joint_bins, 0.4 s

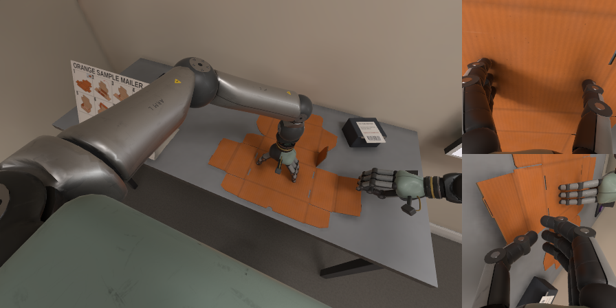R joints 90 57 -123 83 -25 41 47, 568 -252 96, 8 73 -68, 8 67 74, 5, tips 0 -11 144, 23 11 146, 0 11 146, -23 11 146. L joints 84 7 -112 69 -66 1 64, 568 30 17, 1 -1 -100, -1 100 -1, 126, tips 0 75 145, 23 -74 147, 0 -74 147, -23 -75 146. Torso joints 753. Base. Head 24 54. Camera 118 28 690, 53 24 -81, 41 -91 0

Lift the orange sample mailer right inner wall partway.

109 113 119 73 136 182 96 3 128 130 127 128 126 127 128 126 127 128 126 127 128 128 128 128 128 128 128 236 128 128 128 128 128 128 128 127 128 128 128 128 128 128 128 128 128 128
